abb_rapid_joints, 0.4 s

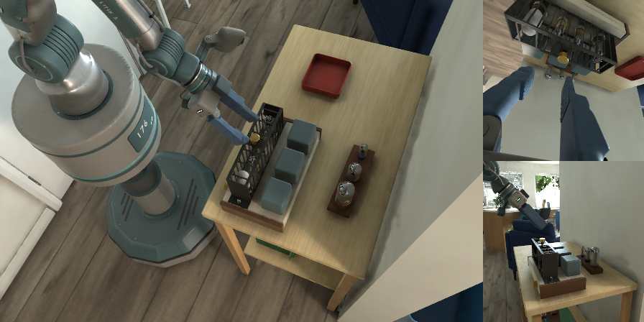R joints 5 13 144 0 -19 0, 505 -39 241, 66 -5 -75, 8 100 0, 50. Torso joints 244. Camera 687 -519 1038, -20 41 -89, 97 22 -11
MoveAbsJ [4.7,12.8,144.5,-0.1,-19.1,0.1], vmax, fine, tool0;
g_MoveTo 50.0;
Set_torso [244.1];

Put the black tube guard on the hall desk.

MoveAbsJ [4.4,16.6,144.0,0.5,-22.3,-0.3], vmax, fine, tool0;
g_MoveTo 40.0;
